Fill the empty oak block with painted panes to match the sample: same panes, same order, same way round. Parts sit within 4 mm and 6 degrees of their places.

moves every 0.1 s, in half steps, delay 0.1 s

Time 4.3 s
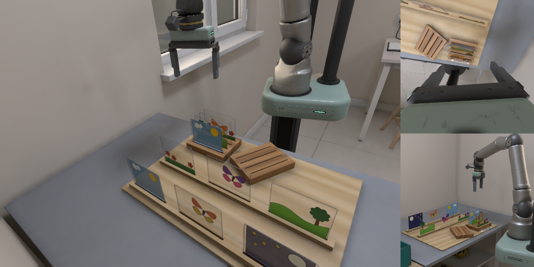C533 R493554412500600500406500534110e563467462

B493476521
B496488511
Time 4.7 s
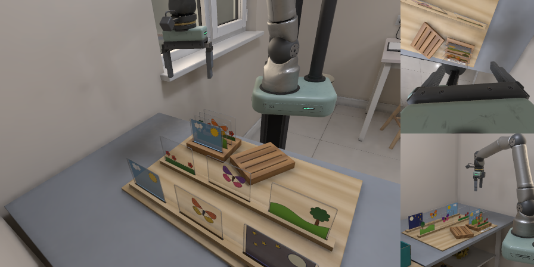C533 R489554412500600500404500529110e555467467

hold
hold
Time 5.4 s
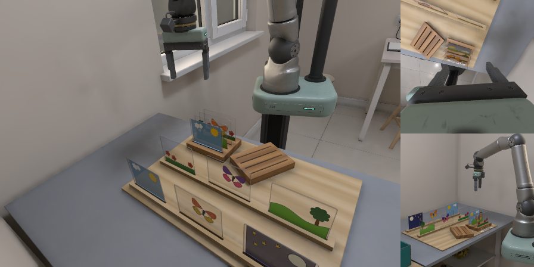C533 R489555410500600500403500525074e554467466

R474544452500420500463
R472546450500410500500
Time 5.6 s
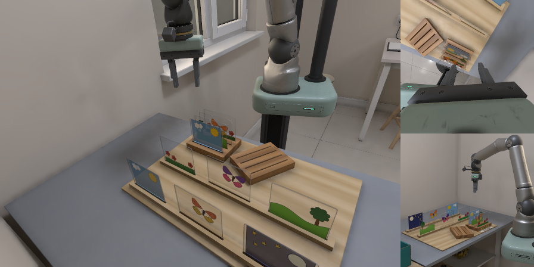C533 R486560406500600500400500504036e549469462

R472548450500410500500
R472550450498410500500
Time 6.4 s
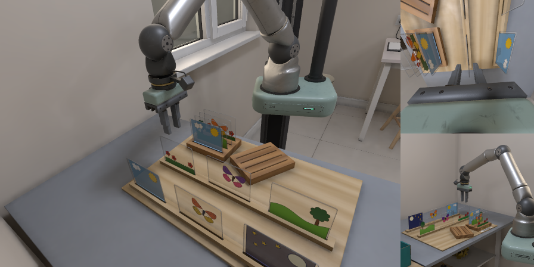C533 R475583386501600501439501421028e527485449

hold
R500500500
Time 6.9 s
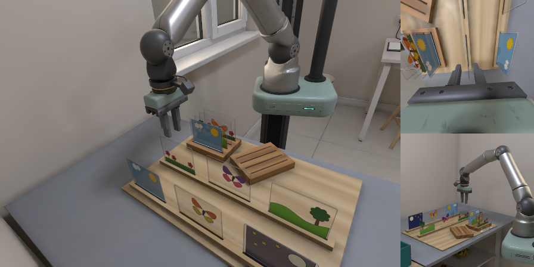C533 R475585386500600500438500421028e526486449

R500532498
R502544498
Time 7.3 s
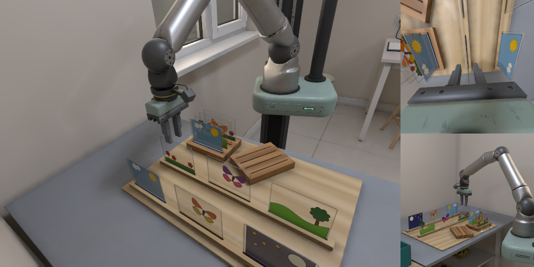C533 R475591386500600500438500421028e525488447

R498534500
R500518500
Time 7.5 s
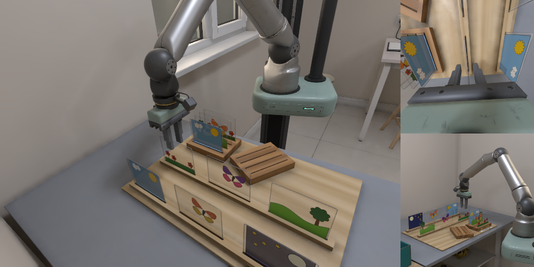C533 R475596386500600500438500421028e523490446

hold
hold
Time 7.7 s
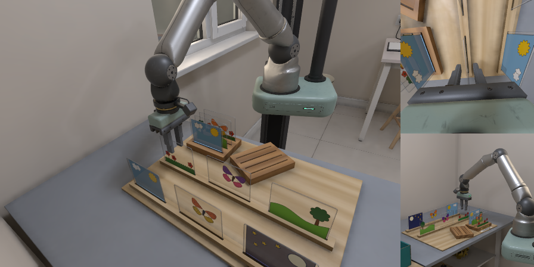C533 R475598386500600500438500421028e522491445

R500500500500500500472
hold
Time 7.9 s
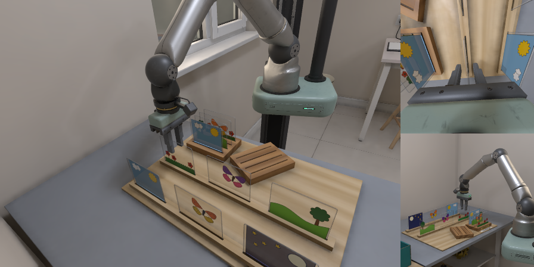C533 R475598386500600500438500421028e522491445

hold
hold
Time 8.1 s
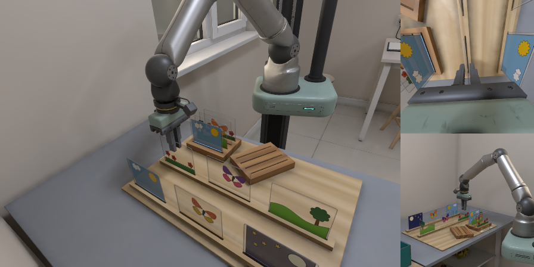C533 R475598386500600500438500421002e522491445

hold
hold
R500482500
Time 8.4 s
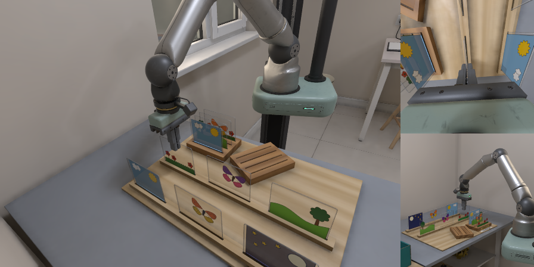C533 R475598386500600500438500421002e522491445

R500460500
R500430502
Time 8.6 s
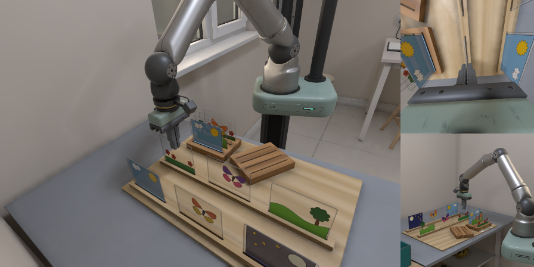C533 R475596386500600500438500421002e523490446

R506408502500496500500
R530402506500478500500
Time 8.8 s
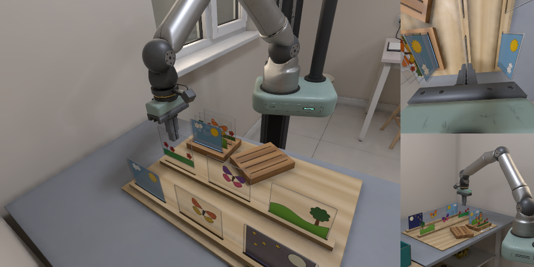C533 R475587386500600500439500421002e525487447

R556410510500454500500
R580428514500432500500
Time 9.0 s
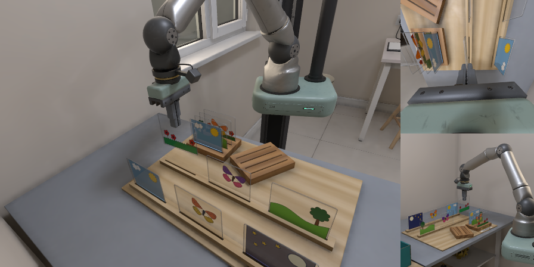C533 R481574387500600500453500412002e532480453

R594446516500420500500
R598460518500416500500
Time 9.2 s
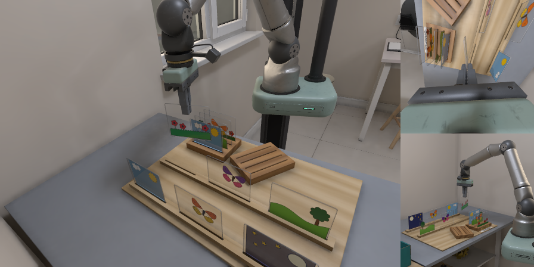C533 R489569388500600500475500403002e536477456

R602466518500416500500
R608476520500430498500
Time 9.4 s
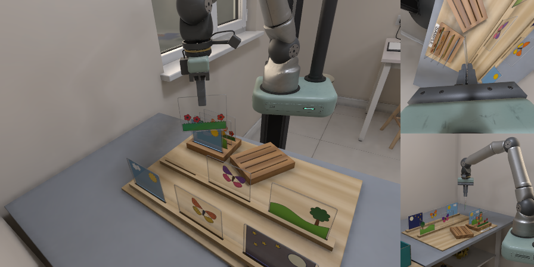C533 R503564390499600499515499401002e546470462

R612490520502448498500
R610516518502474500500
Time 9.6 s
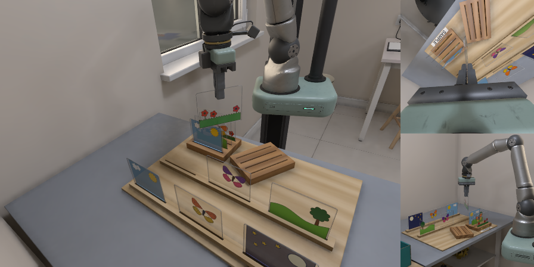C533 R512563392500600500531500405002e550468464

R602544516500492500500
R578574514
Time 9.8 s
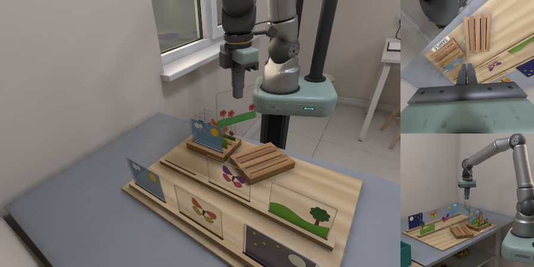C533 R524566394499600500538500408002e557466467

R552594510
R528590504
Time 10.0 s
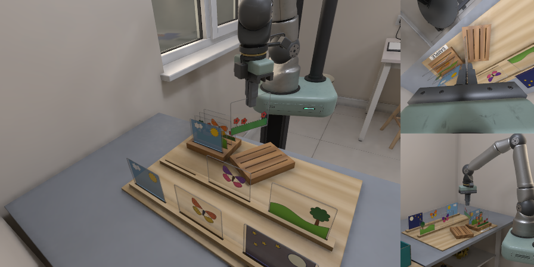C533 R532575395499600500538500408002e559466466

R512574502e456518472
R504550502
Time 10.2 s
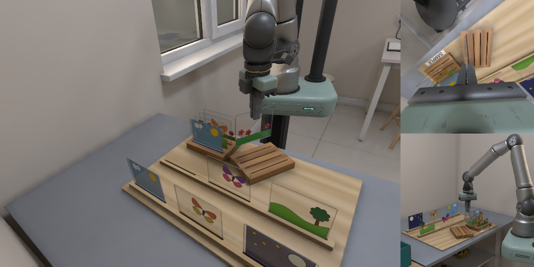C533 R535585395500600500538500408002e556467463

R500530500
R500512500
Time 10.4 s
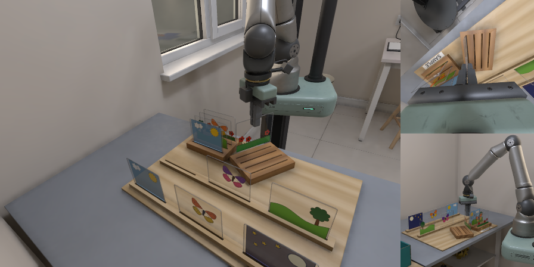C533 R535590396500600500538500408002e551469461

hold
R500498500
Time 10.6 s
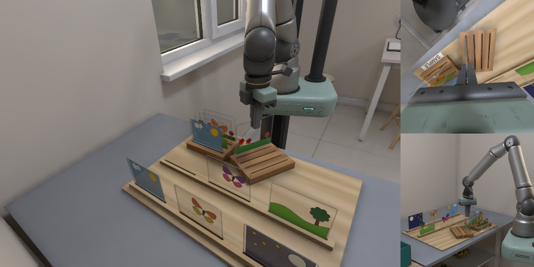C533 R535591396500600500538500408002e550470460

hold
hold
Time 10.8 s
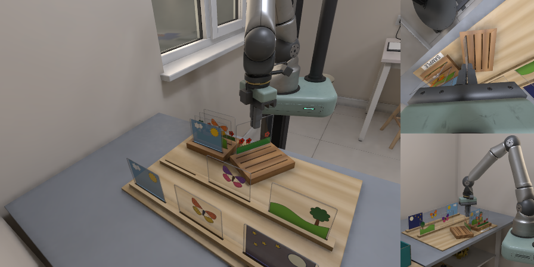C533 R535590395500600500538500408002e550470460

hold
R498504498
R498510496
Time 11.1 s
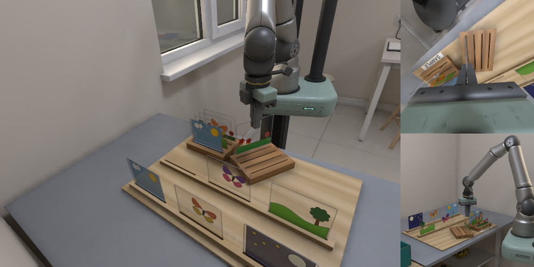C533 R535590395500600500538500408002e550470460

R500512496
R500512498
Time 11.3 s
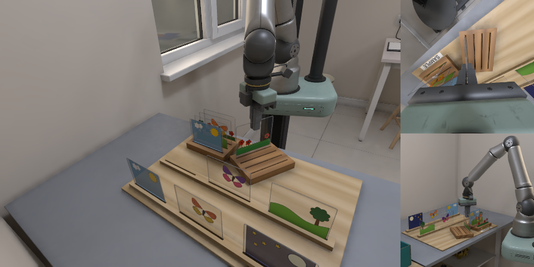C533 R535592395500600500538500408002e549470459

R500516500
R500518500
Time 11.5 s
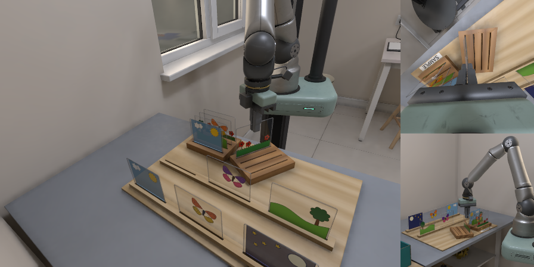C533 R535594395500600500538500408002e548471457

R500518500
R498514500
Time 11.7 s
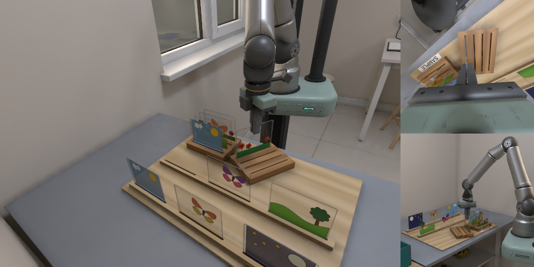C533 R535595395500600500538500408002e548471457

R498508500
hold
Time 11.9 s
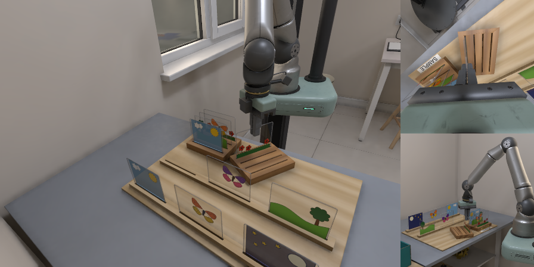C533 R535597395500600500538500408002e547472456

hold
R500502500500500500511
hold
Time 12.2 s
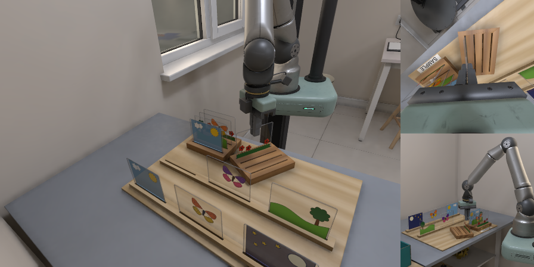C533 R535597395500600500538500408004e546472456

hold
hold
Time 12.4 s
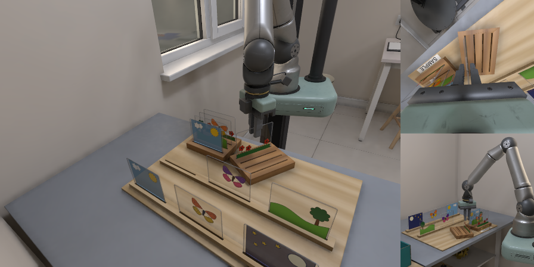C533 R535597395500600500538500408013e546472456

hold
hold
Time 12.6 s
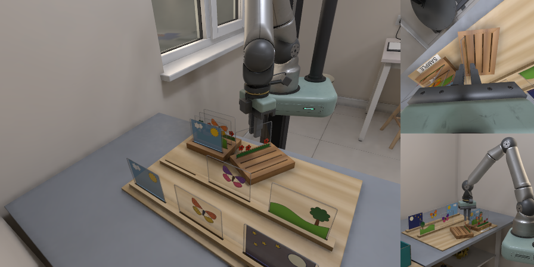C533 R535597395500600500538500408013e546472456

R500476500
R498446500500500500515
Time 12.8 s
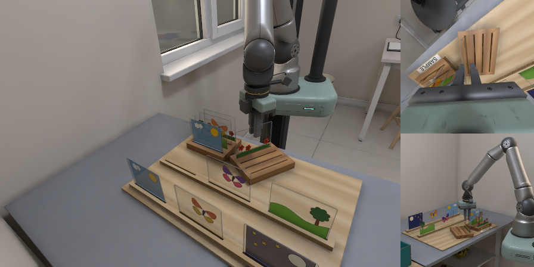C533 R535597395500600500538500408013e546472456

R496416496500502500500
R490402482500506500500
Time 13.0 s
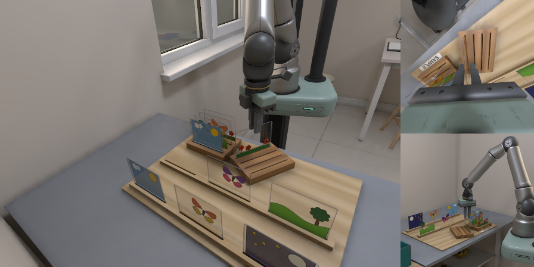C533 R535591395500600500538500408027e549470459

R468426450500522500500
R444464420500540500500
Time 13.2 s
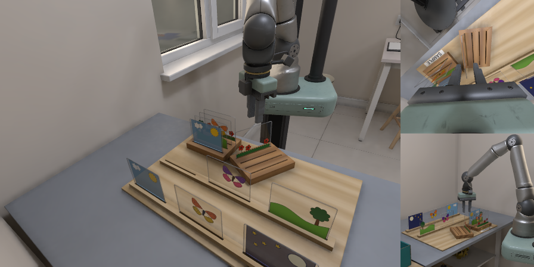C533 R534580393500600500536500407028e554468463

R432492402500552498500
R432504400500558500500
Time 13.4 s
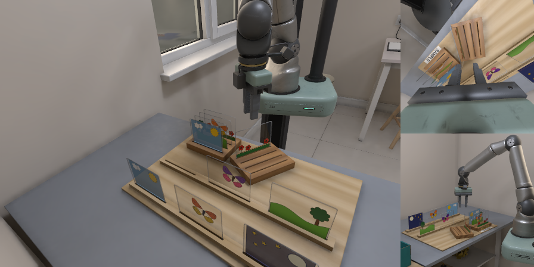C533 R527576385500600500522500402028e550470459

R432510398500562500500
R430510398500562500500
